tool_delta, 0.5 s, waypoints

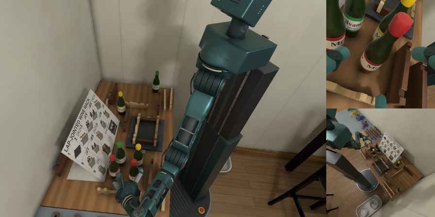R -54 887 412, 7 57 82, 99 3 -10, 95, tips 0 -56 153, 48 28 152, -48 28 152. Base. Camera 1026, 7 71 70, 100 -10 0

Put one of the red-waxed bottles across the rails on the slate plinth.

R498506510501505494501t500500500i500500500m501499501 B500500500
